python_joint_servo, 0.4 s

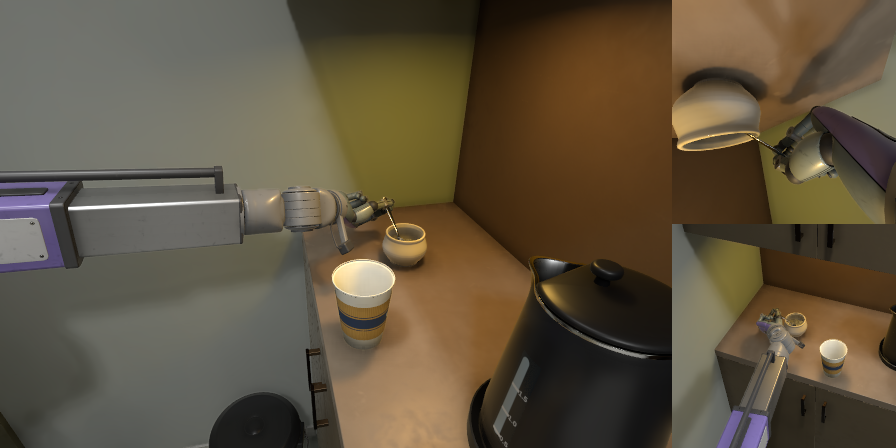R joints 19 83 197 65 -31 156, 909 -204 95, 96 -26 13, 28 66 -70, 0, tips 15 41 122, 24 51 120, 7 52 122, -8 29 64, -17 31 56. Torso joints 651. Camera 389 -696 422, 54 70 -46, 78 -62 -2
arm.servo_j([0.325, 1.453, 0.197, 1.140, -0.549, 2.722])
arm.gripper.move(0.000)
arm.move_thumb(0.015, 0.041, 0.122)
arm.move_index(0.024, 0.051, 0.120)
arm.move_middle(0.007, 0.052, 0.122)
arm.move_ring(-0.008, 0.029, 0.064)
arm.move_little(-0.017, 0.031, 0.056)
torso.move(0.651)

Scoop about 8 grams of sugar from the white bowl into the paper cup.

arm.servo_j([0.305, 1.472, 0.196, 0.852, -0.577, 2.745])
arm.move_thumb(0.017, 0.055, 0.116)
arm.move_index(0.022, 0.044, 0.117)
arm.move_middle(0.005, 0.046, 0.120)
arm.move_ring(-0.009, 0.029, 0.063)
arm.move_little(-0.017, 0.031, 0.057)
